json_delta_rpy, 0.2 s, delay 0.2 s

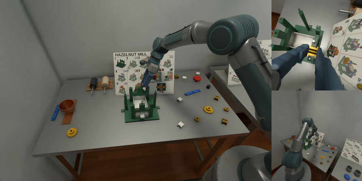R 608 364 149, -15 39 -91, 99 0 -16, 25. Base. Camera -81 459 713, 74 -5 -67, -8 -100 -2

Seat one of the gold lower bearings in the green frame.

{"arm": {"position": {"x": -0.4, "y": 0.2, "z": 0.1}, "grip": 0.00}}
